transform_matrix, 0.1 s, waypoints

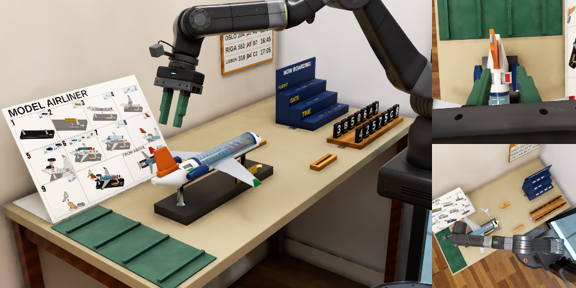R 474 612 234, -3 41 -91, 100 5 -1, 34. Base. Camera -342 1382 596, 62 -70 -36, -76 -65 -4
matrix: -0.047 0.999 -0.027 0.474 0.910 0.054 0.411 0.612 0.412 -0.005 -0.911 0.234; gripper: 0.034
base: 0.000 0.000 0.000

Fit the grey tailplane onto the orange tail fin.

matrix: -0.106 0.993 -0.049 0.505 0.901 0.117 0.417 0.550 0.420 0.001 -0.907 0.196
